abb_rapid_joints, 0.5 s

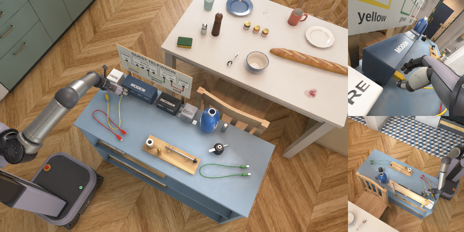R joints 116 18 23 81 86 64 -24, 604 -266 48, 34 -9 -94, -2 -100 9, 26, tips 12 20 104, 20 58 105, 6 59 105, -8 34 55. Torso joints 724. Base. Camera 63 -854 1352, 38 19 -91, 47 -88 1
MoveAbsJ [116.0,17.8,22.5,80.8,85.5,63.7,-24.1], vmax, fine, tool0;
g_MoveTo 25.8;
Set_thumb [11.9,19.9,104.2];
Set_index [20.0,58.1,105.4];
Set_middle [5.6,58.5,105.3];
Set_ring [-8.3,33.5,55.0];
Set_torso [723.9];
Set_base [0.0,0.0,0.0];

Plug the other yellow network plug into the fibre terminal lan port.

MoveAbsJ [124.8,23.2,21.4,93.4,81.3,59.8,-18.1], vmax, fine, tool0;
g_MoveTo 25.9;
Set_thumb [12.7,20.1,105.0];
Set_index [20.0,58.2,105.4];
Set_middle [5.5,59.1,105.2];
Set_ring [-8.3,33.5,55.1];
Set_base [0.1,0.0,0.0];
